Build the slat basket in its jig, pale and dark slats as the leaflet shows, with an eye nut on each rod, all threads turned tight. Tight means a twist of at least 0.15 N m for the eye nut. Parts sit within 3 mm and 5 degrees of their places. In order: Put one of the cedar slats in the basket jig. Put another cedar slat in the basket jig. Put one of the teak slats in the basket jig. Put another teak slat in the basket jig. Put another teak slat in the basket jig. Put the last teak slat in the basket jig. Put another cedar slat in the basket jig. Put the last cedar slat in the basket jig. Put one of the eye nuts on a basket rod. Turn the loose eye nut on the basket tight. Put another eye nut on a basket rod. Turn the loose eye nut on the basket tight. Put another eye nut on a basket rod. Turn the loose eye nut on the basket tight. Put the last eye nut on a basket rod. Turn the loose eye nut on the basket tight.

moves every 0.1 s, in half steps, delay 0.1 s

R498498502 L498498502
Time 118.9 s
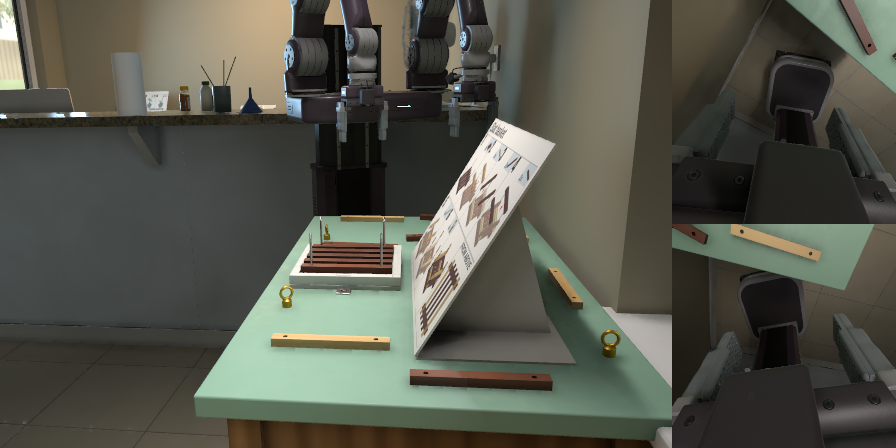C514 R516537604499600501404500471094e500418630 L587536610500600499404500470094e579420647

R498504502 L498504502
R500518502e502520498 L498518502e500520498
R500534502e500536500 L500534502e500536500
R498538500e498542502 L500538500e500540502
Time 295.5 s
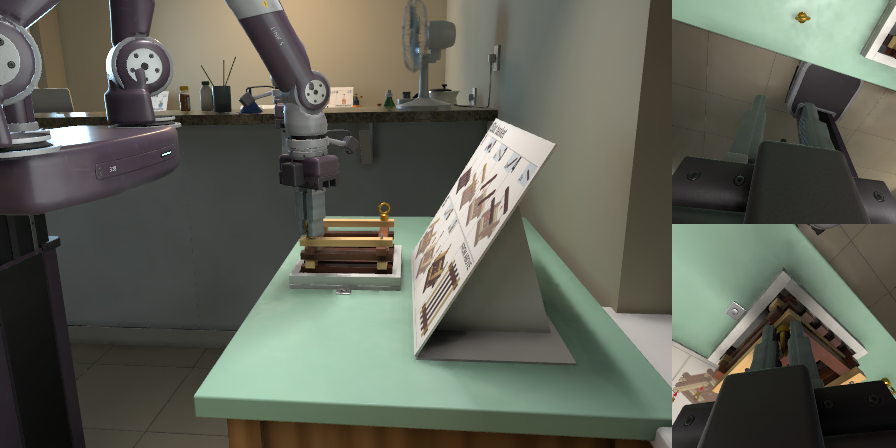C514 R487563479500600500430500571014e450452457 L475544552500600500500499400036e441429533

R495498495500500500500
hold
hold
hold
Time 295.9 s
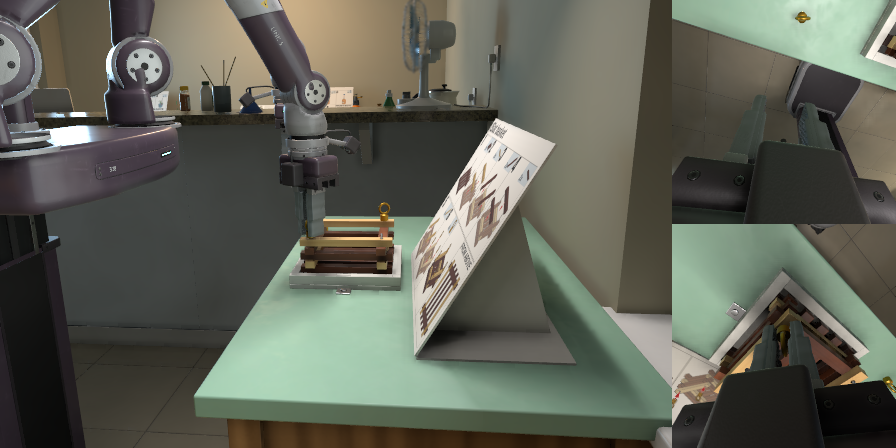C514 R487563479500600501430500571014e450451456 L475544552500600499500499400036e441429533

R498498498500500500500
hold
hold
hold
R498498498
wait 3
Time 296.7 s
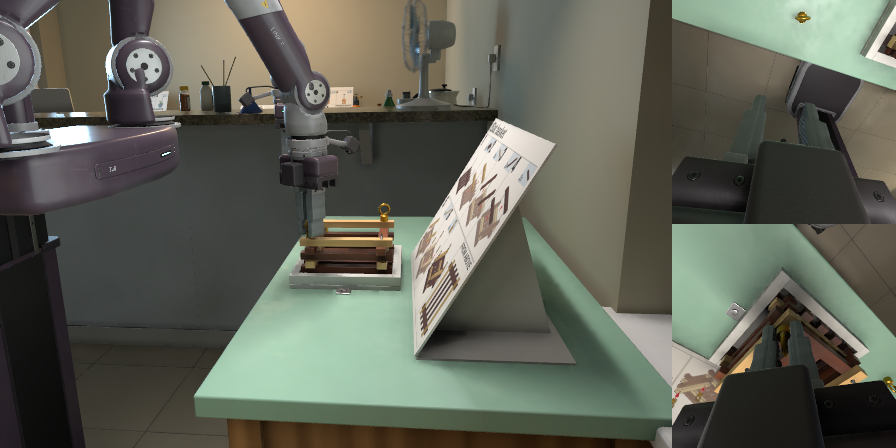C514 R487563480500600500430500572014e450452457 L475544552500600499500499400036e441429533

R498498498500500500514
R497498497
R497498497500498500500
R497500497500470500500
R498500498500426500500
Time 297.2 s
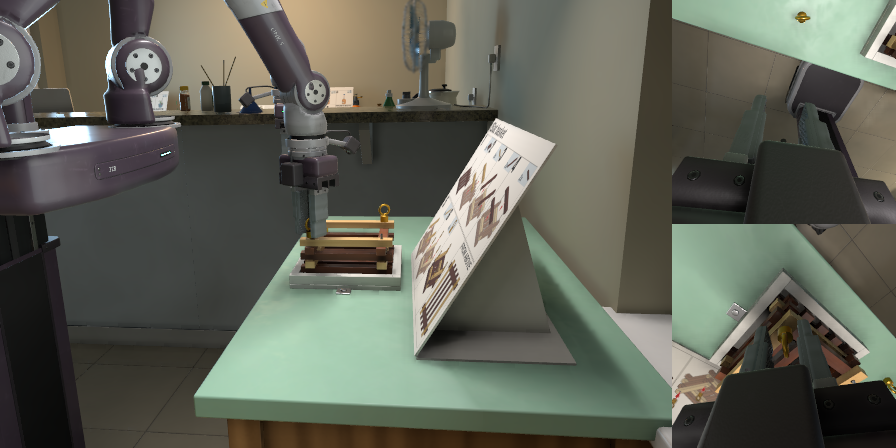C514 R486563479500600500427500569028e450452457 L475544552500600500500500400036e441429533

R498498498500400498500
R498498498500392498500
R498498498498392500500
R498498498498392500500
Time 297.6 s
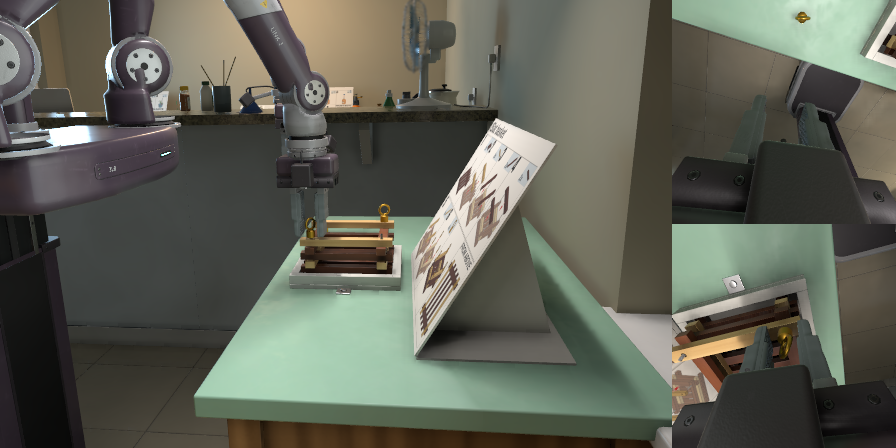C514 R486564479500600500400500500028e450452457 L475544552500600499500499400036e441429533

R498498498500392500500
R498498498500392500500
R498498498500392500500
R498498498500394500500
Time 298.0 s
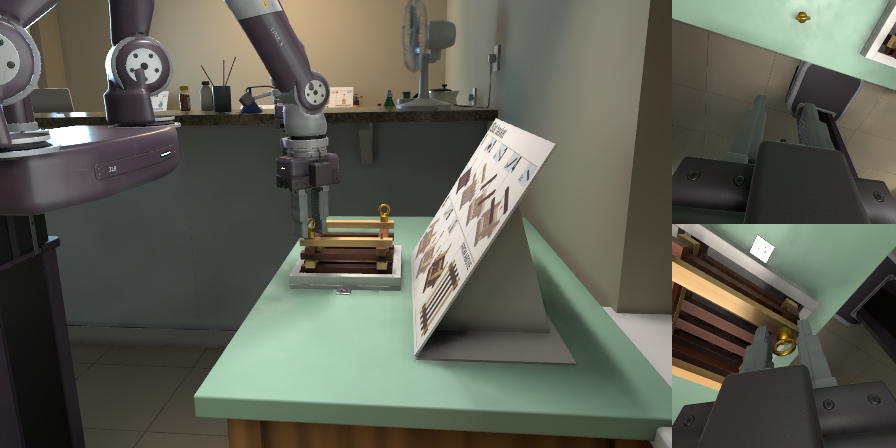C514 R486564479500600500426500433028e450452457 L475544552500600499500499400036e441429533

R498498498500392498500
R498498498500392498500
R498498498498392500500
R500498498498392500500
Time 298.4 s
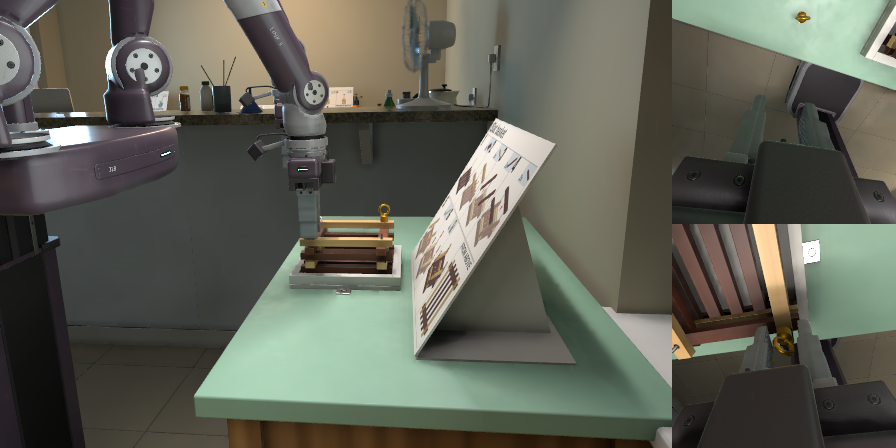C514 R486563479500600500510500400028e449452457 L475544552500600500500499400036e441429533

R500498498500392500500
R498500498500394500500
R498500498500392498500
R498498498500392498500
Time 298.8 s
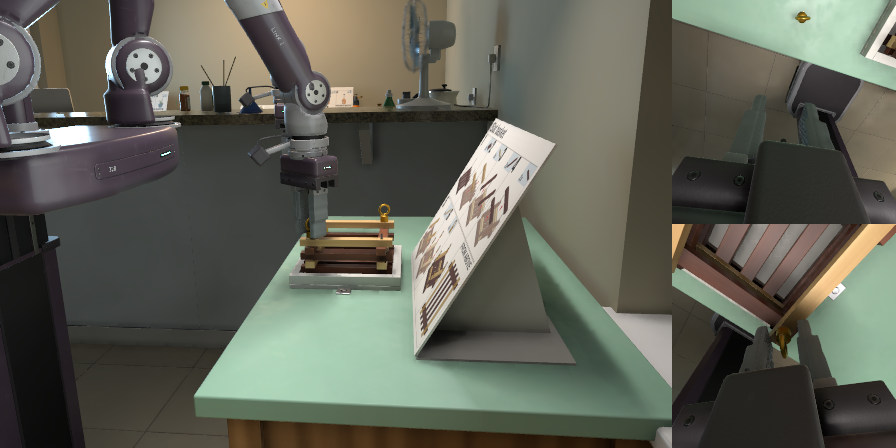C514 R486564479500600500580500440028e450452457 L475544552500600500500500400036e441429533

R498498498500392498500
R498498498498392498500
R498498498498392498500
R498498498500394500500
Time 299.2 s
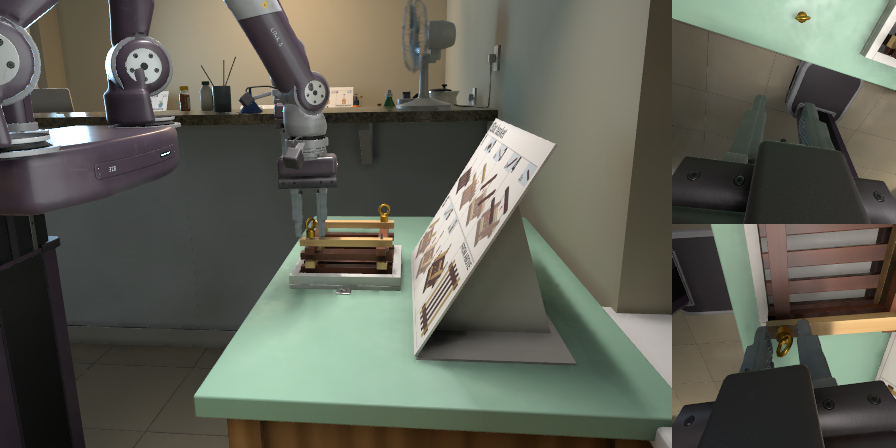C514 R486564479500600500598500520028e449452457 L475544552500600500500500400036e441429533

R497498497500394500500
R500498498500392498500
R498498498500392498500
R498498498500392500500
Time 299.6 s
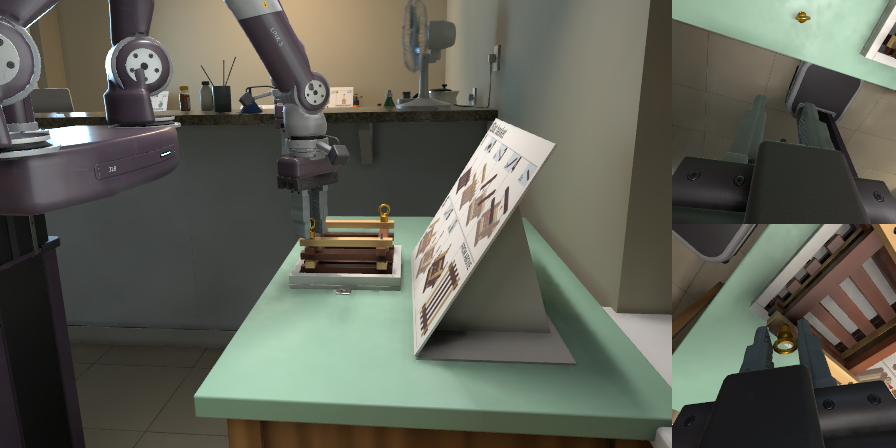C514 R486564479500600500552500586028e449452456 L475544552500600500500500400036e441429533

R498498498500392500500
R498498498500392498500
R498498498500422498500
R498498498500466500500
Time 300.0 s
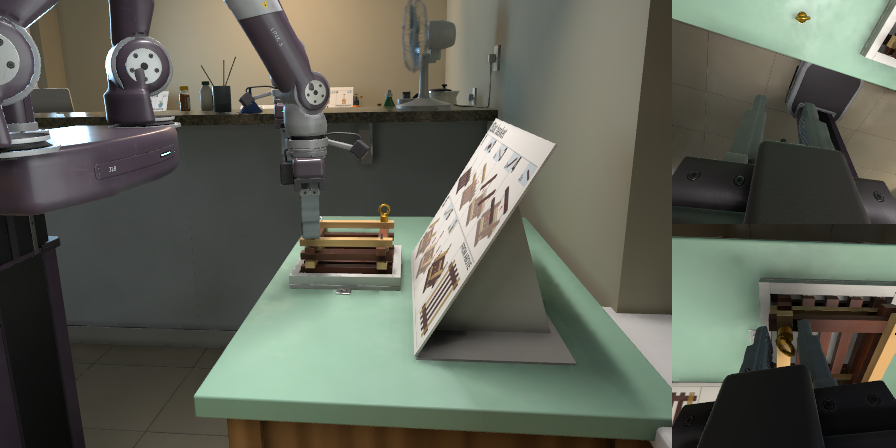C514 R486564479500600500474500597028e449452456 L475544552500600500500500400036e441429533

hold
hold
R500498498500502500472
hold
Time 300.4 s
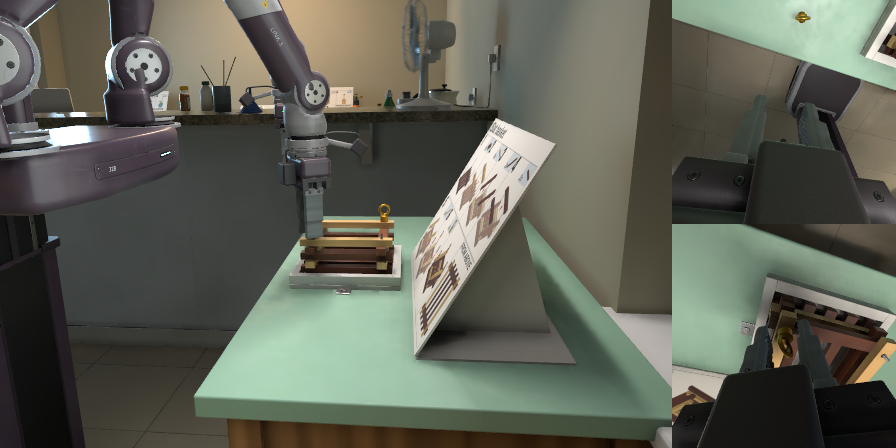C514 R486564479500600500467500594028e450452456 L475544552500600500500500400036e441429533

hold
hold
R497500497500510500500
R497500497500550500500
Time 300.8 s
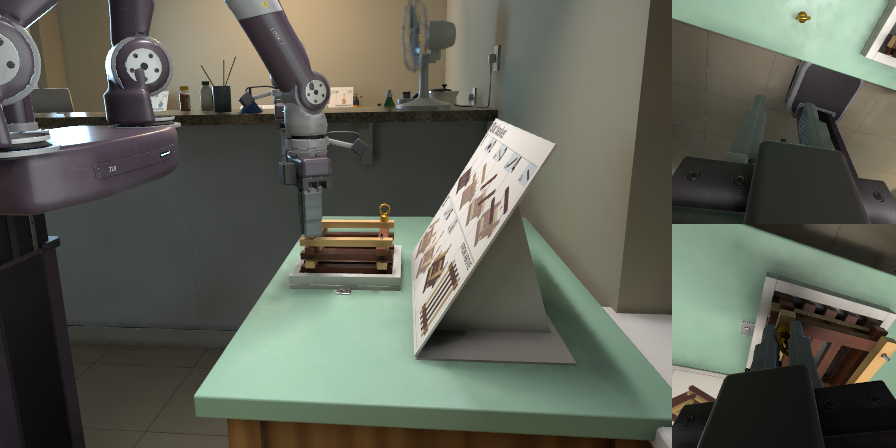C514 R486563479500600500468500595013e450452457 L475544552500600499500499400036e441429533

R497500497502590500500
R497498497502606500500
R498498498500608500500
R498498498500608500500
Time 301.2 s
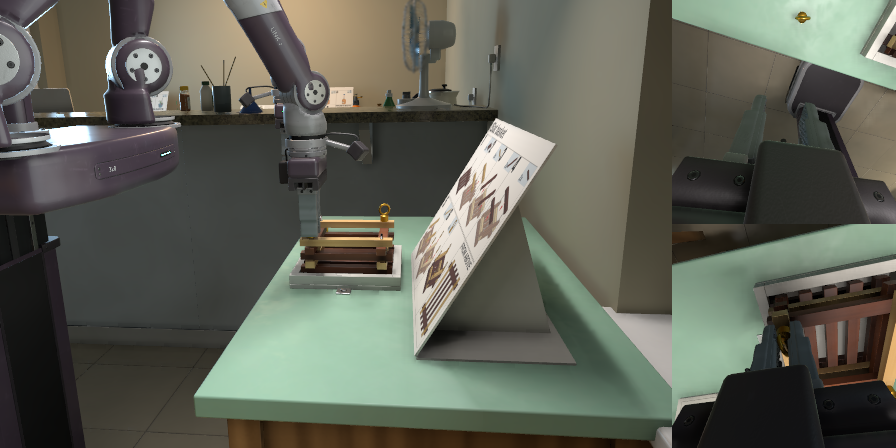C514 R486563479500600500534500594013e449452457 L475544552500600499500499400036e441429533

R498498498502608500500
R498498498502608500500
R498498498502608500500
R498498498502608500500
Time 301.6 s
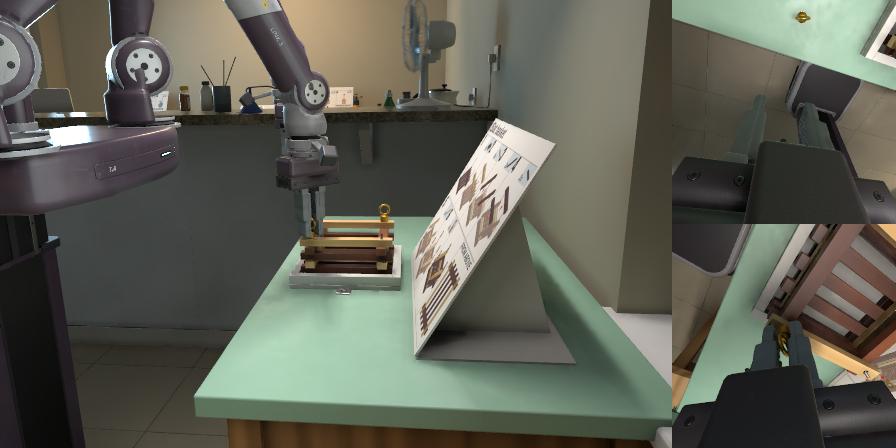C514 R486564479500600499588500548013e449452457 L475544552500600500500499400036e441429533

R498498498502608500500
R498498498502608500500
R498498498502608502500
R500498498502608502500
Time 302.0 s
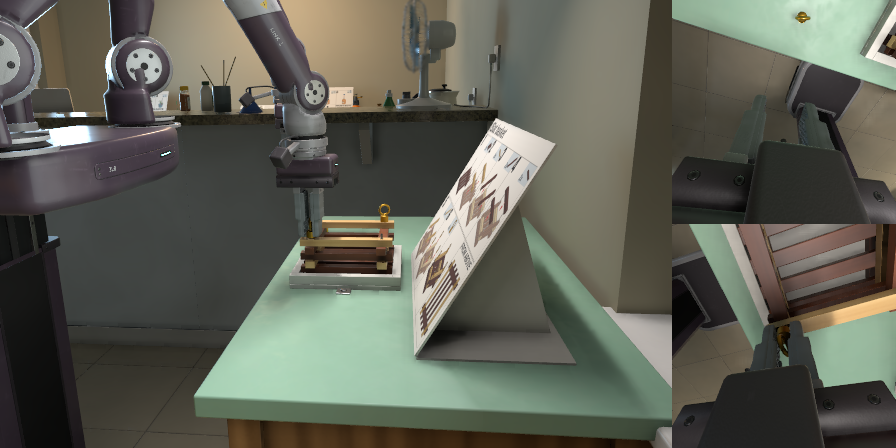C514 R486564479500600500594499467013e449452457 L475544552500600499500499400036e441429533

R500498498502608500500
R500498498502608500500
R498498498502608502500
R500498498502608502500
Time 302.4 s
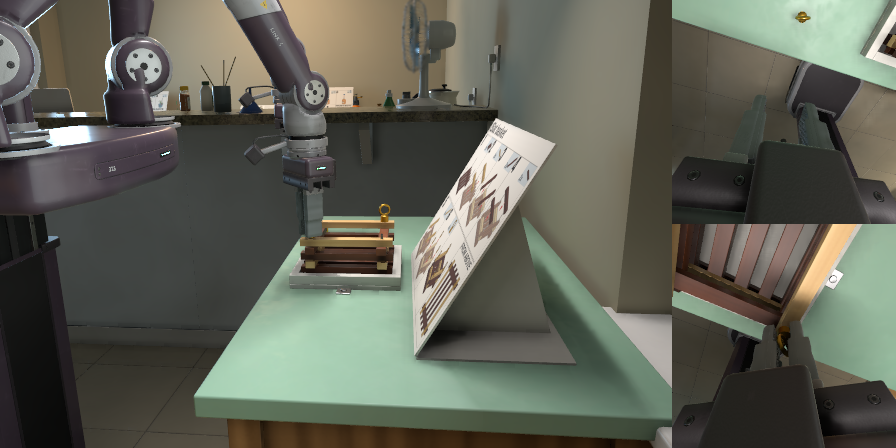C514 R486564479500600500529499404013e449452457 L475544552500600499500499400036e441429533

R499498496502608500500
R499498496502608500500
R499498496502608500500
R500498498500610500500
